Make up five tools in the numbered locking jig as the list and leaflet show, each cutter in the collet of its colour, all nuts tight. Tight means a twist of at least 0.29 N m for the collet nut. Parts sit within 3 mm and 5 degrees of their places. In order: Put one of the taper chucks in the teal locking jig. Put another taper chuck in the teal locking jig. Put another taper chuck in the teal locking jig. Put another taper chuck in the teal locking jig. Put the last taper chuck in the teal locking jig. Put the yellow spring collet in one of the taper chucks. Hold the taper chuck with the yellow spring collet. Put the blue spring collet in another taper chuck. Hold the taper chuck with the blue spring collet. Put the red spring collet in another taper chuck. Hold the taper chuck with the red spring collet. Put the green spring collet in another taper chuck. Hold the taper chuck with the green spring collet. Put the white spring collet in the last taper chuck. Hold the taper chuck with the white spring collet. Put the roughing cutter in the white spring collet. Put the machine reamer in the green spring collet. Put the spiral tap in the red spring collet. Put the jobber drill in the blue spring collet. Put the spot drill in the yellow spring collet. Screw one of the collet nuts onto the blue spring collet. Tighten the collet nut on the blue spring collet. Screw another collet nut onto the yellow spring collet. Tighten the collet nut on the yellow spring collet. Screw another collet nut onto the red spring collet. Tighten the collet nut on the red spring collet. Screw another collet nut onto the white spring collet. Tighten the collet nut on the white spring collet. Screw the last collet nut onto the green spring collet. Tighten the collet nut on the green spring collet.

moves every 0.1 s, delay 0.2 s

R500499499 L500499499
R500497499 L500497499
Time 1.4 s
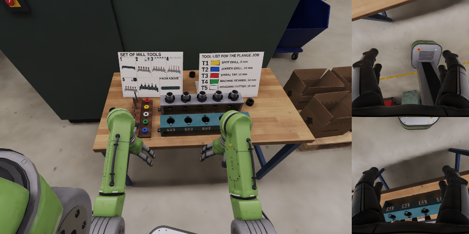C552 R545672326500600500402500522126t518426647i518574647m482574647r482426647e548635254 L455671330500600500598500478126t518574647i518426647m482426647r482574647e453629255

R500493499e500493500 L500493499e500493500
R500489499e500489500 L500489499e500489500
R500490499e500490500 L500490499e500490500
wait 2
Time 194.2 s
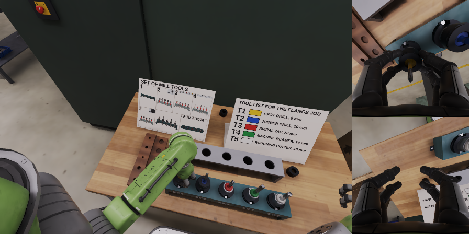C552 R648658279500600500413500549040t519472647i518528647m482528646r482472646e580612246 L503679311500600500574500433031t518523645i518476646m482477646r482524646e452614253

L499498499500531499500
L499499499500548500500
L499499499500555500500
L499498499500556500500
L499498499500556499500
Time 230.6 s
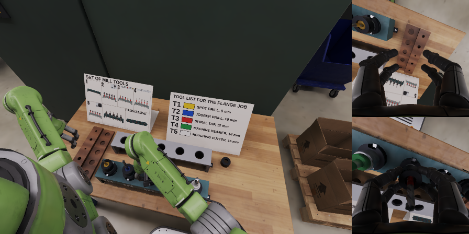C552 R471683315500600500400500495028t519478646i518522646m482523646r482477645e523629259 L384657339500600500400500493050t518533647i518467646m482467647r482533647e431610280

R502501499500559499500t500499500i500500501m500500501r500500501
R502501499500545499500i500501500m500501500r500499500
R502501499500523500500t500498500i500501500m500501500r500499500
Ri500501499m500502499r500499499
Rt499497500i500502500m500503500r500497500
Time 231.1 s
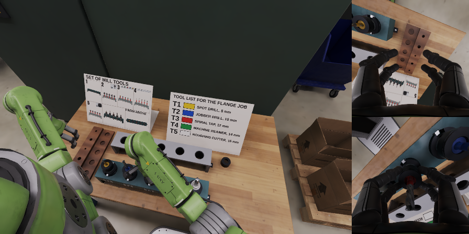C552 R471683315500600499440500580032t519476646i518524647m482524646r482476646e523632259 L384657339500600499400500493050t518533647i518467646m482467647r482533647e431610280

Rt499493500i500507500m500507500r500493500
R501500499501493500500t499492500i500508500m500506501r500492501
R501500499501473500500t500495501i500508500r500495501
R500499499500454500500t500499500i500503500
R501499498500445500500t500501500i500499500
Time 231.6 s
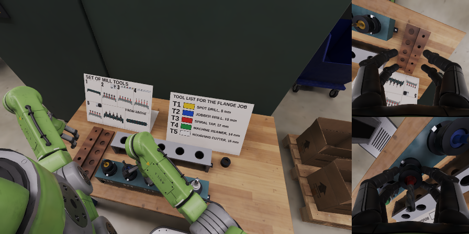C552 R471683314500600500443500582046t518469646i518530646m482530646r482470646e523632259 L384657339500600499400500493050t518533647i518467646m482467647r482533647e431610280

R500498499500444500500t500501500
R501499499500443500500
R501499499500444500500
R501499498500444500500
R500498499500443500500
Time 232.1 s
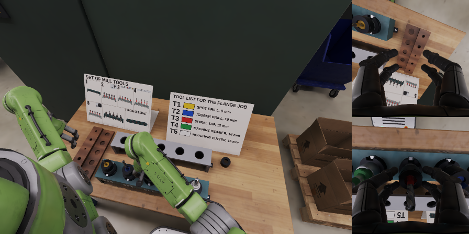C552 R470683315500600500400500505048t518468646i518532646m482532647r482467647e523630259 L383657339500600499400500493050t518533647i518467646m482467647r482533647e431610280

R501499499500443500500
R501500498500443500500
R501499498500444500500
R500498499500443500500
R501499499500444500500
